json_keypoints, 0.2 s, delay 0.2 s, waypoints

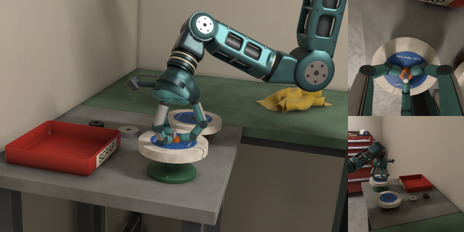R 382 97 75, 0 0 -100, -53 -85 0, 23, tips 0 -19 138, 17 10 138, -17 10 138. Base. Camera 365 1029 434, 2 -95 -31, -100 -4 6
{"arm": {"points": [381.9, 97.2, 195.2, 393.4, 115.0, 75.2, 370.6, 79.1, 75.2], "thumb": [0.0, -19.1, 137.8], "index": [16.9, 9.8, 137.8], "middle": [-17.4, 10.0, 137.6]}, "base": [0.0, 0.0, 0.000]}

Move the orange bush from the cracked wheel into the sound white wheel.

{"arm": {"points": [382.2, 97.4, 235.2, 389.4, 108.7, 115.2, 374.6, 85.4, 115.3], "thumb": [0.0, -15.7, 131.7], "index": [7.9, 4.7, 129.8], "middle": [-6.6, 3.6, 129.2]}, "base": [-0.1, 0.0, 0.000]}
